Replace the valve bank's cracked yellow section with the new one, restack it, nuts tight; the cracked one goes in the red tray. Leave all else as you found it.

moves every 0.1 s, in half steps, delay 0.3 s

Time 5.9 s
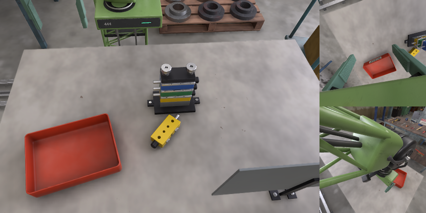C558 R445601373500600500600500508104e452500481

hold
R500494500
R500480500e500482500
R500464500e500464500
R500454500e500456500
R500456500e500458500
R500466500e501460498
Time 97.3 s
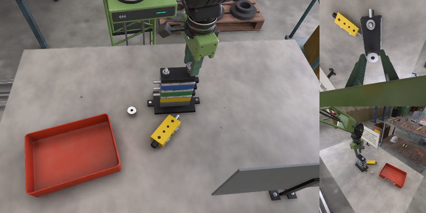C558 R529623356500600500480500598036e499504452

R500500500501582498500
R500500500501582498500
R500500500500582500500
R500500500500582500500
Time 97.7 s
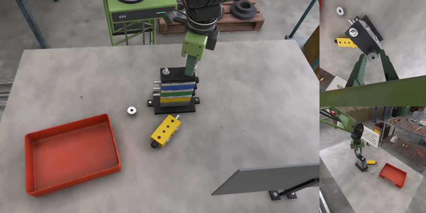C558 R529623356500600500540500592036e499504452

R500500500500582500500
R500500500500582500500
R500500500500582500500
R500500500500582500500
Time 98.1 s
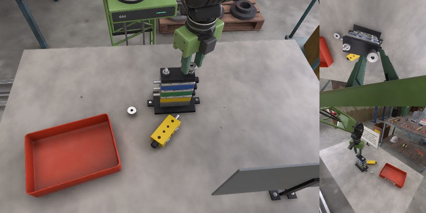C558 R529623356500600500586500551036e499504452

R500500500500582500500
R500500500500580500500
R500500500500580500500
R500500500501582498500
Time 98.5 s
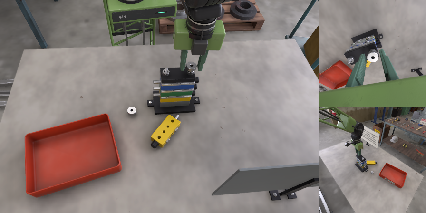C558 R529623356500600500600500492036e499504452

R500500500501582498500
R497498501500582500500
R500500500500582500500
R502500501500582500500
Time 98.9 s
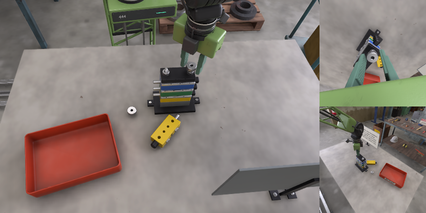C558 R529623356500600500577500437036e499504452

R500500500500582500500
R500500500500582500500
R500500500500582500500
R500500500500582500500
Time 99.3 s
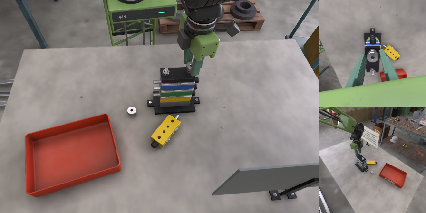C558 R529623356500600500527500404036e499504452

R500500500500582500500
R500500500500582500500
R500500500500582500500
R499500502500582500500
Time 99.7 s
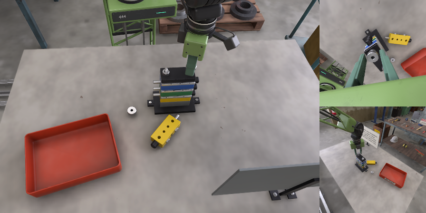C558 R529623356500600500466500406036e499504452

R500500500500576500500
R501500498500548500500
hold
R500500500500502500500
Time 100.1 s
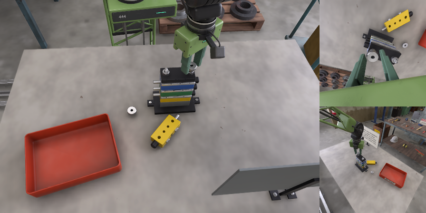C558 R529623356500600500418500442036e499504452

hold
R500500500500498500488
R500500500500488500500
R500500500500474500500
R500500500500450500500
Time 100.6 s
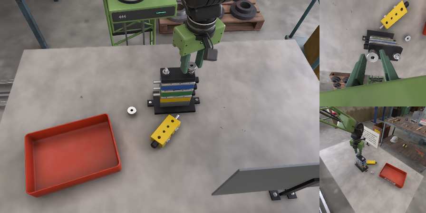C558 R529623356500600500411500454036e499504452

R500500500500430500500
R500500500500420500500
R500500500500418500500
R500500500500418500500
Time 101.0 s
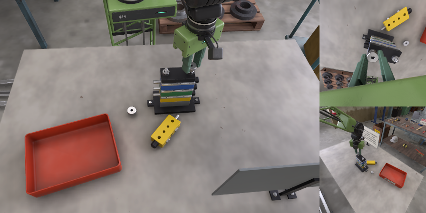C558 R529623356500600500422500437028e499504452

R500500500500418500500
R500500500500418500500
R499500502500418500500
R500500500500418500500
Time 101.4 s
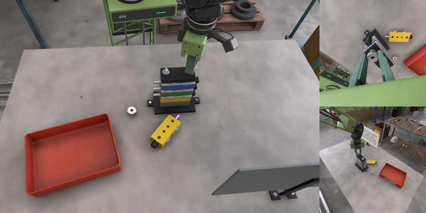C558 R529623356500600500472500404028e499504452

R500500500500418500500
R500500500500418500500
R500500500500418500500
R500500500500418500500
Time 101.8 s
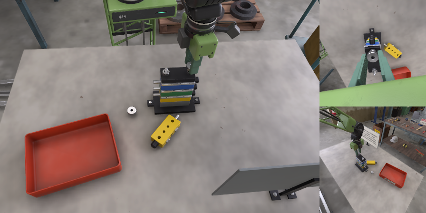C558 R529623356500600500533500405028e499504452

R500500500500418500500
R500500500500418500500
R500500500500418500500
R500500500500418500500
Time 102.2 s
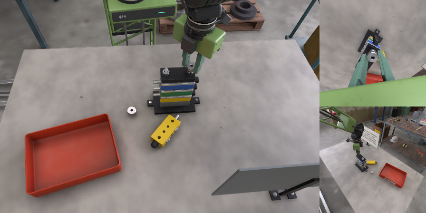C558 R529623356500600500581500442028e499504452

R500500500500418500500
R500500500500418500500
R500500500500418500500
R500500500500418500500
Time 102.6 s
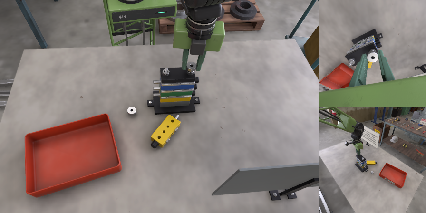C558 R529623356500600500600500499028e499504452

R500500500500418500500
R500500500500418500500
R500498500500418500500
R500498500498418499500
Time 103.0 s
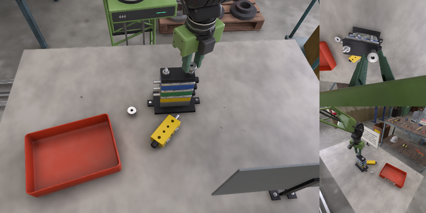C558 R529623356500600500582499557028e499504452

R500500500498418499500
R500500500500418500500
R500500500500418500500
R500500500500418500500
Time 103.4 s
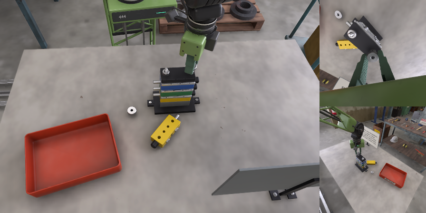C558 R529623356500600500534500594028e499504452

R500500500500418500500
R500500500500418500500
R499498502500420500500
R500498500498420499500
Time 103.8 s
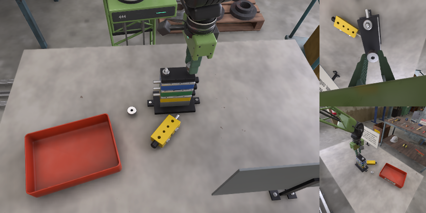C558 R529623356500600500474500596028e499504452

R500498500500418500500
R500496500500418500500
R500498500500418500500
R500498500500418500500
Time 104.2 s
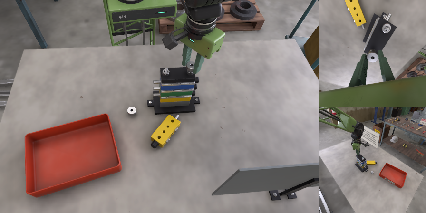C558 R529623356500600500423500564028e499504452

R500498500500424500500
R500498500500452500500
hold
hold
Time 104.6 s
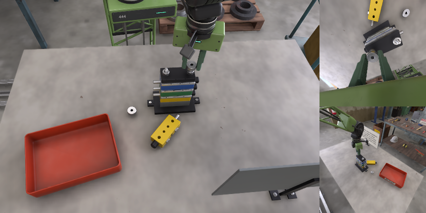C558 R529622356500600500400500508028e499504452

R500500500500500500500
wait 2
R500490500
R500480500
R499470502500504500500
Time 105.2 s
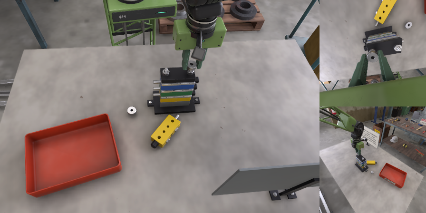C558 R529622356500600500401500486028e499504453

R501466504500510500500
R505470516500516500500
R511482531500518500500
R517500550500522500500
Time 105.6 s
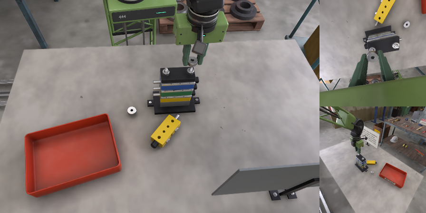C558 R529617356500600500401500489028e498503454

R521516564500526500500
R527534578500532500500
R528548585500536500500
R525566576500540500500
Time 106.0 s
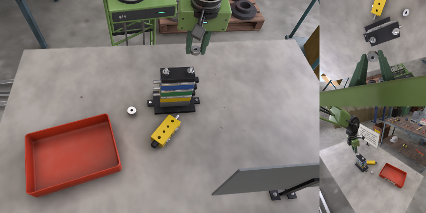C558 R532615364500600500400500504028e498500460

R519584557500542500500
R510600533503540499500
R505606516503538499500
R501606504500536500500
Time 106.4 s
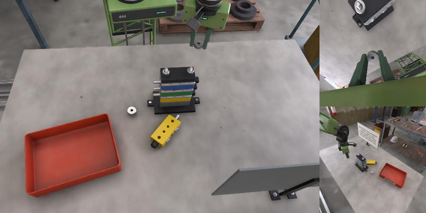C558 R537627381500600499405500532028e500497468

R501596503500532500500
R500578500500522500500
R498562499500514500500
R499544502500508500500
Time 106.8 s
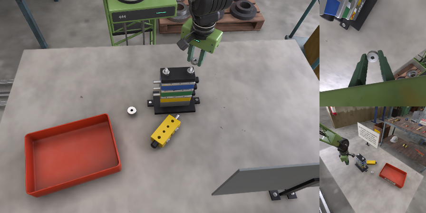C558 R538650384500600500418500557028e506502459

R500532500
R501522498
R500514500
hold
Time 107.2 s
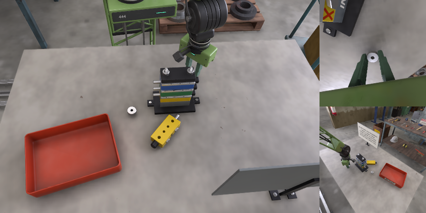C558 R538662384500600500424500564028e509508450

hold
R500502500500500500532
hold
R500500500
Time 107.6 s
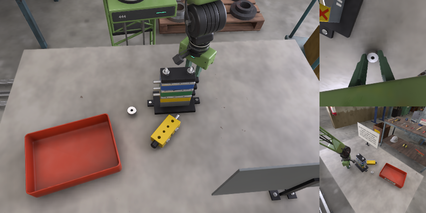C558 R538664384500600500423500564028e510509448

R500496500
R500490500
R500484500
R500464500500504500500
